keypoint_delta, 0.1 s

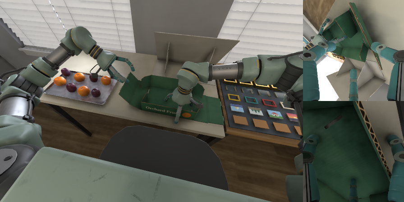R 143 511 328, 1 100 2, -96 1 -28, 142, tips 0 -82 147, 71 41 147, -71 41 146. L -125 383 434, 70 70 -16, -68 72 16, 81, tips 0 49 146, 43 -25 147, -41 -24 147. Base. Head 12 54. Camera 525, 0 81 59, 100 0 0

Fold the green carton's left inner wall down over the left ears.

R501520503490502492508498497t500515504i486497504m511490505 L473508508511499499511476498t500504500i503498500m495498500 B500500500 E500500
